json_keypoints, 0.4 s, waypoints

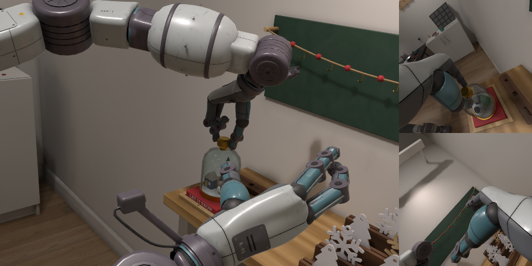R 741 -206 317, 65 75 12, 70 -65 30, 119, tips 21 -14 152, 30 130 154, 6 130 155. L 893 217 179, 0 3 -100, 35 -94 -3, 18, tips 22 -31 153, 23 -84 155, 9 -54 93. Camera 409 -632 557, 41 84 -35, 91 -41 8
{"right": {"points": [663.5, -296.0, 302.4, 692.7, -160.6, 295.9, 789.6, -250.8, 338.2], "thumb": [21.3, -13.6, 151.9], "index": [29.9, 129.6, 153.6], "middle": [5.7, 130.2, 154.5]}, "left": {"points": [893.7, 214.2, 299.1, 899.9, 199.6, 178.6, 886.4, 235.2, 179.6], "thumb": [21.6, -30.7, 153.2], "index": [22.8, -84.4, 154.7], "middle": [8.6, -54.1, 92.6]}}

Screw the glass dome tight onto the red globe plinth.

{"right": {"points": [663.6, -296.2, 302.2, 692.7, -160.7, 295.8, 789.7, -250.9, 338.0]}, "left": {"points": [893.6, 214.3, 298.1, 894.9, 207.6, 177.9, 889.9, 227.1, 178.4], "thumb": [24.0, -60.0, 143.6], "index": [27.0, -56.4, 145.0], "middle": [8.6, -53.1, 88.6]}}
